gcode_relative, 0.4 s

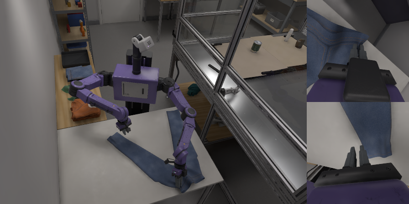R 419 -23 72, -6 11 -99, 70 -70 -12, 14. L 741 359 26, 49 8 -87, 71 -61 34, 8. Base. Camera 1365 154 1329, -71 0 -70, -8 99 7

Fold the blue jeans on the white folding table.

T1 G91 G1 X-31.9 Y70.1 Z1.4 A4.1 B2.9 C-5.1 S9.9
T2 G91 G1 X0.0 Y0.0 Z0.0 A0.0 B0.0 C0.0 S4.6
